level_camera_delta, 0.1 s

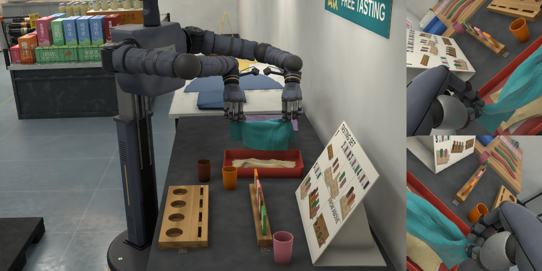R 112 595 1788, -1 100 -8, 8 -8 -99, 0, tips 15 42 123, 20 57 125, 3 55 125, -12 51 121, -28 53 109. L 300 596 1776, 0 100 -8, 23 8 97, 0, tips 13 -46 124, 23 -55 126, 5 -58 122, -12 -50 119, -27 -65 109. Base. Camera 785, -1 35 94, 100 4 0

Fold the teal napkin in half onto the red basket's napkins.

R502509504500499499501t502512495i500492497m500495498r500500500l500500500 L503509506501498500500t504485494i498513495m500506497r500500500l500500500 B500500500
